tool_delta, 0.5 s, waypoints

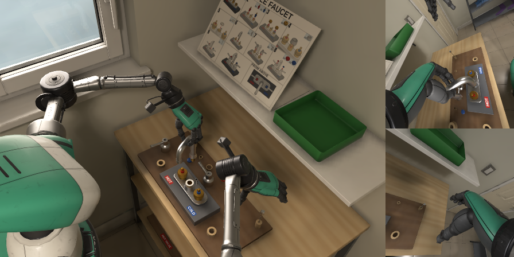R 200 909 598, 0 100 0, 95 0 31, 96, tips 15 -12 123, 21 106 124, 4 106 125, -13 107 122, -28 104 102. L -2 973 866, -2 100 -2, -84 -1 54, 15, tips 15 -31 124, 24 -61 125, 6 -61 125, -10 -42 56, -22 -41 51. Base. Camera 1237, 1 73 69, 100 -2 0

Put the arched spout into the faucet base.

R500500500 L572479503498503547486t504467485i497518493m499517492r500500500l500500500 B500500500
